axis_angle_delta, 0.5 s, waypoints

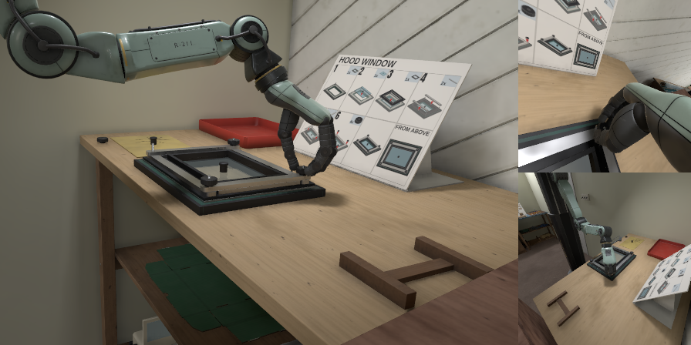R 737 -128 60, 0 0 -100, 76 -65 0, 18, tips 23 38 148, 27 73 149, 5 76 150, -16 71 146. Base. Camera 216 -881 283, 47 84 -26, 88 -48 5

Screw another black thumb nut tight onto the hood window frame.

position: -0.1 -0.4 0.0; rotation: -0.01 0.01 -1.00 21.7; gripper: 0.1; thumb: 0.1 1.9 -0.5; index: -0.1 -0.7 -0.2; middle: 0.1 -1.1 -0.4; ring: 0.0 0.0 0.0
base: 0.0 0.0 0.0
